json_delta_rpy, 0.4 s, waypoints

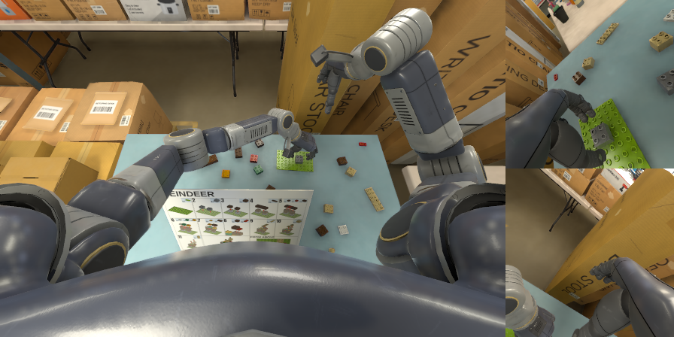R 501 -208 1118, 0 0 -100, 100 0 0, 96, tips 15 -12 123, 21 106 124, 4 106 125, -13 107 122, -28 104 102. L 450 -202 833, 0 0 -100, 5 100 0, 50, tips 15 -14 125, 24 -79 126, 6 -79 126, -10 -42 59, -22 -40 53. Base. Head 0 66. Camera 94 -2 1508, 40 0 -91, 0 -100 0

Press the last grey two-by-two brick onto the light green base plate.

{"right": {"position": {"x": 0.3, "y": -0.4, "z": -0.5}}, "left": {"position": {"x": 0.8, "y": 0.9, "z": 5.1}, "rotation": {"roll": 0.4, "pitch": 0.1, "yaw": -0.8}, "grip": 0.63, "thumb": {"thumb_x": 0.1, "thumb_y": 5.0, "thumb_z": -0.2}, "index": {"index_x": 0.0, "index_y": -5.2, "index_z": -0.1}, "middle": {"middle_x": 0.0, "middle_y": -5.4, "middle_z": -0.2}, "ring": {"ring_x": 0.0, "ring_y": 2.1, "ring_z": 5.4}, "little": {"little_x": 0.4, "little_y": 1.2, "little_z": 5.2}}, "base": {"forward": 0.1, "left": 0.0, "turn_left": 0.0}}
